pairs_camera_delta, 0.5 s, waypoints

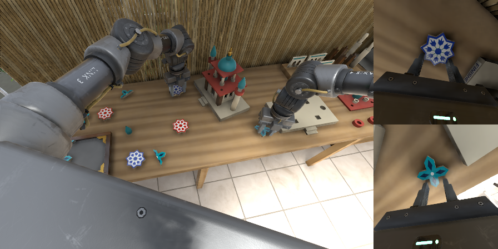R 330 28 705, 0 54 84, 97 21 -13, 36. L -44 -165 843, -1 54 84, 89 -38 25, 54. Base. Head 17 57. Camera 642, 0 -54 -84

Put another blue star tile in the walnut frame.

R: position x=+0 y=+0 z=+0 rotation rx=+0.0 ry=+0.0 rz=-0.1 | L: position x=-14 y=-9 z=-34 rotation rx=+0.0 ry=-1.5 rz=-2.3 grip=-9 | base forward=+0 left=+0 turn_left=+0.0 | head pan=+0.0 tilt=-0.1
